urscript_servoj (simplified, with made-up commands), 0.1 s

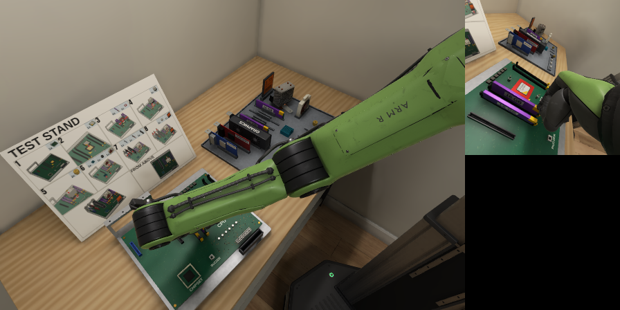R joints 26 21 52 -114 151, 401 -410 82, -1 -3 -100, -97 -24 2, 0, tips 21 44 80, 18 45 124, 6 43 75, -10 40 66. Torso joints 896. Base. Camera 482 -114 730, -32 -54 -78, -86 51 0
servoj([0.4547, 0.3717, 0.9114, -1.9822, 2.6330])
rq_move(255)
set_thumb([0.021, 0.044, 0.080])
set_index([0.018, 0.045, 0.124])
set_middle([0.006, 0.043, 0.075])
set_ring([-0.010, 0.040, 0.066])
set_torso([0.896])
set_base([0.000, 0.000, 0.0000])

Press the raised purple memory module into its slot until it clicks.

servoj([0.4557, 0.3713, 0.8992, -1.9683, 2.6265])
set_index([0.017, 0.049, 0.124])
set_middle([0.006, 0.044, 0.075])
